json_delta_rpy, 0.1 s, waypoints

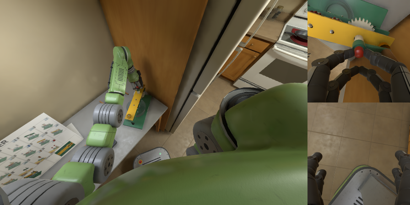R -172 -260 566, -40 -25 -88, -64 76 8, 126, tips 18 -74 147, 18 74 147, -18 74 147, -18 -74 147. L 563 -86 1085, -9 -22 -97, 95 -31 -2, 13, tips 19 14 146, 18 -15 146, -18 -5 147, -18 6 146. Base. Head -20 60. Camera 94 -24 1661, 47 -17 -87, -34 -94 0

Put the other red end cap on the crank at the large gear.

{"right": {"position": {"x": -0.6, "y": 0.8, "z": 0.2}, "rotation": {"roll": -0.1, "pitch": -0.6, "yaw": -0.1}, "index": {"index_x": 0.0, "index_y": -0.1, "index_z": 0.0}, "middle": {"middle_x": 0.0, "middle_y": -0.1, "middle_z": 0.0}, "ring": {"ring_x": 0.0, "ring_y": 0.1, "ring_z": 0.0}}, "left": {"position": {"x": 0.5, "y": -0.4, "z": 0.3}, "grip": 0.16, "thumb": {"thumb_x": 0.0, "thumb_y": 3.8, "thumb_z": -0.6}, "index": {"index_x": 0.0, "index_y": -2.9, "index_z": -0.1}, "middle": {"middle_x": 0.0, "middle_y": -3.5, "middle_z": -0.4}, "ring": {"ring_x": 0.0, "ring_y": 3.6, "ring_z": -0.4}}, "base": {"forward": 0.2, "left": -0.3, "turn_left": 0.0}, "head": {"pan": 0.4, "tilt": -0.4}}
